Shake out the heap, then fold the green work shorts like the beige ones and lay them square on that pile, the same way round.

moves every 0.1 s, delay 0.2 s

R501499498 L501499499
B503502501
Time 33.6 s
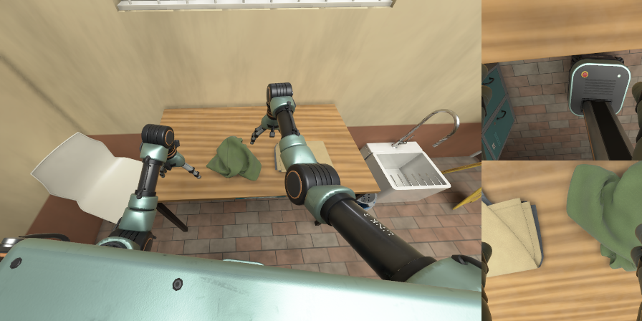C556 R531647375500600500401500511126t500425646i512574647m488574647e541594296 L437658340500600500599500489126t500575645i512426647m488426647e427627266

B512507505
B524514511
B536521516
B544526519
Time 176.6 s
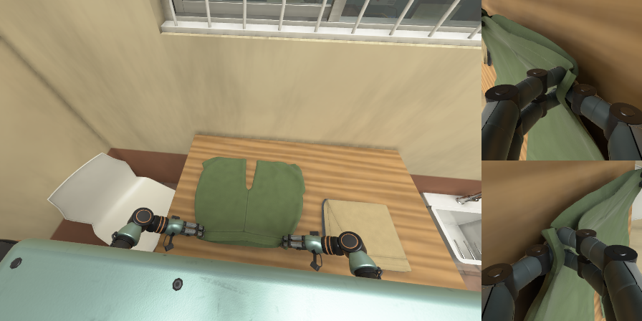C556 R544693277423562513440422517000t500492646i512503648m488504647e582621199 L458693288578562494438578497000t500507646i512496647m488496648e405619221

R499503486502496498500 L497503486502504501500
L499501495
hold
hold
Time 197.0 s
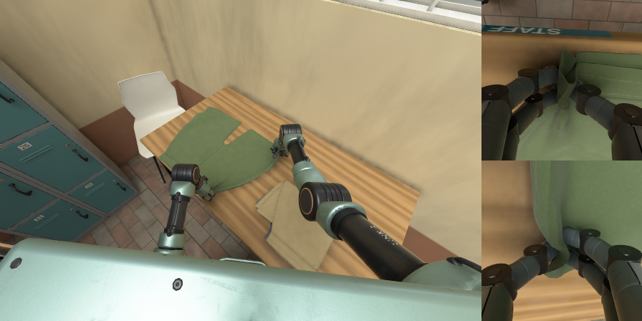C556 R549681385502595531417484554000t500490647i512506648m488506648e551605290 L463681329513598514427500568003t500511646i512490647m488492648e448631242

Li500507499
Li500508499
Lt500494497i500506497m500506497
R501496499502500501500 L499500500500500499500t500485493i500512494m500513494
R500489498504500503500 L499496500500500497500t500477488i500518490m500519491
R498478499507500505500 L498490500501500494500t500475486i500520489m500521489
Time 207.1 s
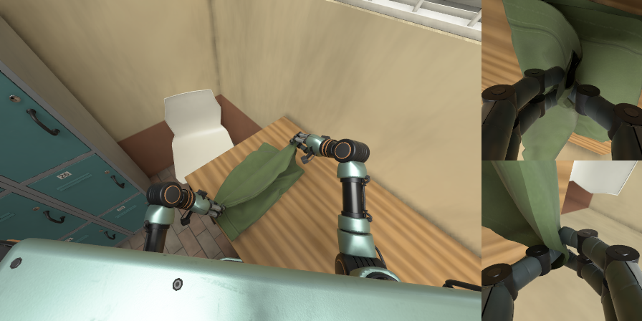C556 R556636365461562569439427531000t500492645i512505648m488504647e572628250 L480660305555583512436532570000t500510646i512495647m488495647e441628220

hold
hold
R496502504499501499500 L499501500499501500500
R491506509498502499500 L498503501499503500500
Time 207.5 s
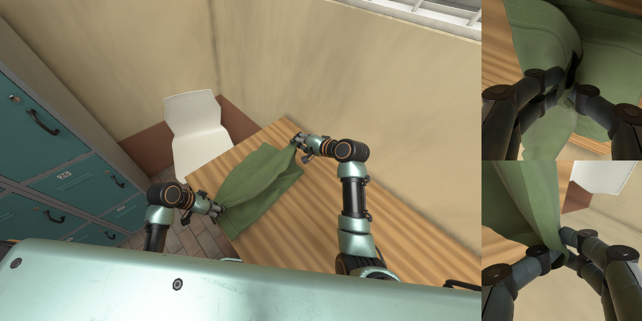C556 R556637365461562569439427531000t500492645i512505648m488504647e572628251 L480660305554583512436532570000t500510646i512495647m488495647e441628221

R486512515497504498500 L496505504498505499500
R483516519496505497500 L495507505497506499500
R481518521496505497500 L495508505496507499500
R483520520496506497500 L496508504496507499500
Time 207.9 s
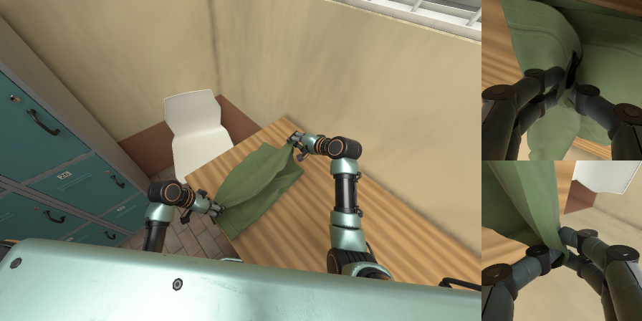C556 R553640369464564568439429535000t500492645i512505648m488504647e566627254 L479662306555583508439534572000t500510646i512494647m488495647e438629224

R486522518496506497500 L496508504497507499500
R487522517495506497500 L496509504496507499500
R488524516494504496500 L497509504495506500500
R489526516492502495500 L497510504494504501500
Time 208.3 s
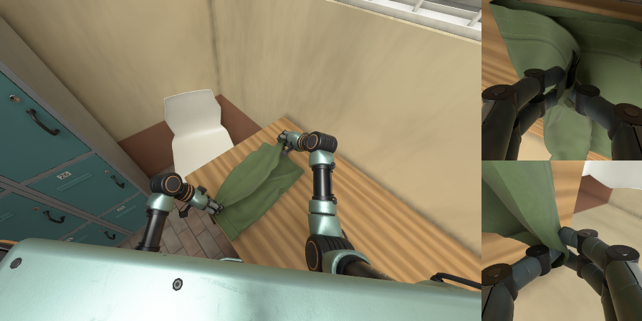C556 R547648377472569567439433543000t500492645i512505648m488504647e554625262 L478665308557582499446538575000t500510646i512494647m488495647e434630231

R491527514491502494500 L497510503494503501500
R491527512491502494500 L498510503494502501500
R492528511491501494500 L498510502493502501500
R493528509492501495500 L498509501494502501500
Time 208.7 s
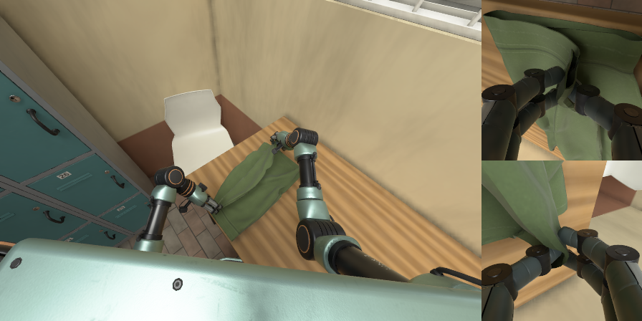C556 R541661385480578559437444554000t500492645i512505648m488504647e549619271 L476670310556582487452545575000t500510646i512494647m488495647e433631239

R496523507494501496500 L499507501495502501500
R498516503495500497500 L500505501497501501500
R499508501 L500502500498500501500
hold
